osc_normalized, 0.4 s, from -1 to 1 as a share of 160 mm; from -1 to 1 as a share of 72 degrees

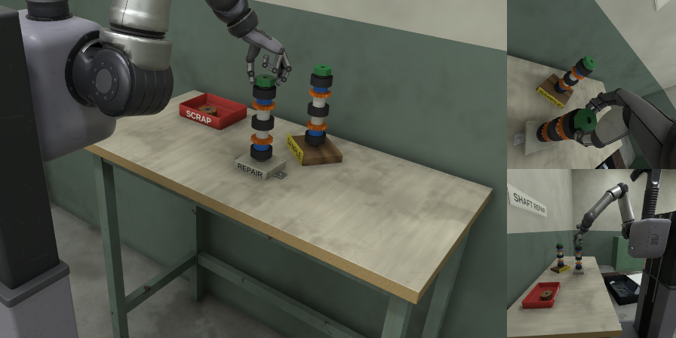R 455 -131 1015, 0 0 -100, 67 -74 0, 40, tips 11 13 105, 20 66 106, 4 65 105, -8 36 47. Base. Camera -429 -761 1396, 70 52 -48, 61 -79 4

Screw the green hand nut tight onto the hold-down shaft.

[-0.006, 0.002, 0.000, -0.003, 0.000, 0.607, -0.38, 0.007, -0.028, 0.003, 0.000, 0.025, 0.000, 0.007, 0.027, 0.001, 0.000, -0.013, 0.042, 0.000, 0.000, 0.000]
